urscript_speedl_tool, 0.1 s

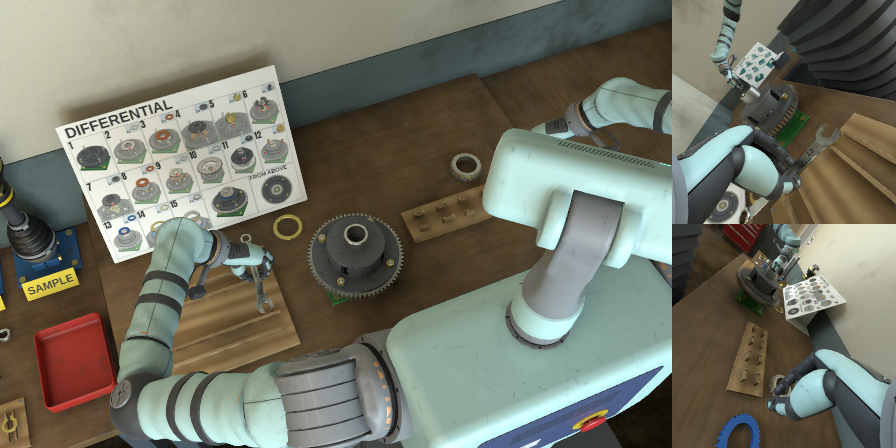R 382 1047 788, -2 100 0, -99 -2 15, 0, tips 13 30 105, 14 48 105, 5 37 63. L -166 1102 562, 6 100 2, -95 6 -31, 10, tips 13 -28 104, 17 -50 105, 3 -51 105. Base. Camera 1180, -1 85 52, 100 1 0

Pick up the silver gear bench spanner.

speedl(in_tool([0.000, 0.000, 0.000, 0.00, 0.00, 0.00]), a=5) # right
rq_move(255) # right
set_thumb([0.000, 0.000, 0.000]) # right
set_index([0.000, 0.000, 0.000]) # right
set_middle([0.000, 0.000, 0.000]) # right
speedl(in_tool([-0.002, -0.139, -0.106, -0.06, -0.03, 0.10]), a=5) # left
rq_move(255) # left
set_thumb([0.000, 0.000, 0.000]) # left
set_index([0.000, 0.000, 0.000]) # left
set_middle([0.000, 0.000, 0.000]) # left
set_base([0.000, 0.000, 0.00])
